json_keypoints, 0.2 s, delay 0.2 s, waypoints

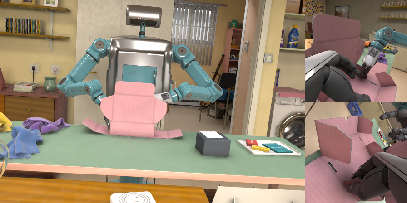R 445 -127 25, 26 1 -97, -2 100 0, 0, tips 16 39 124, 21 51 125, 7 51 124. L 389 41 131, -38 -66 -65, -78 60 -15, 50, tips 15 -14 124, 21 -79 125, 4 -79 125. Base. Camera 2008 -30 460, -98 6 -18, 5 100 8
{"right": {"points": [413.8, -127.8, 141.1, 445.4, -136.6, 25.2, 445.0, -116.6, 25.3], "thumb": [16.3, 39.2, 123.6], "index": [21.0, 51.0, 124.6], "middle": [6.6, 50.7, 124.4]}, "left": {"points": [434.1, 119.9, 208.5, 361.1, 61.7, 125.4, 415.9, 19.6, 136.1], "thumb": [14.7, -14.4, 124.4], "index": [21.1, -79.3, 125.4], "middle": [4.2, -79.3, 125.4]}, "base": [0.0, 0.0, 0.000]}

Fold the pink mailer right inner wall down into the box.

{"right": {"points": [414.6, -128.5, 135.3, 444.7, -138.0, 19.1, 444.3, -117.4, 19.1], "thumb": [23.9, 70.2, 107.6], "index": [19.2, 33.0, 115.6], "middle": [5.0, 38.8, 118.2]}, "left": {"points": [397.0, 174.4, 164.8, 342.3, 71.5, 119.6, 408.2, 53.3, 135.8], "thumb": [14.8, -14.1, 124.5], "index": [21.1, -79.5, 125.7], "middle": [4.2, -79.5, 125.5]}, "base": [-0.4, 0.4, 0.000]}
